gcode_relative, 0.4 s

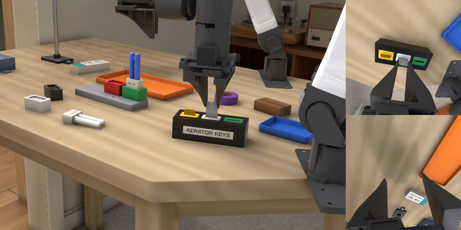R 397 -297 114, -1 -1 -100, 1 100 -1, 75. L 241 171 71, 0 0 -100, -98 19 0, 20. Camera 268 961 315, 5 -94 -33, -100 -7 4

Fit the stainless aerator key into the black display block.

T2 G91 G1 X-14.7 Y3.8 Z22.7 A-0.1 B-0.2 C-0.1 S9.8
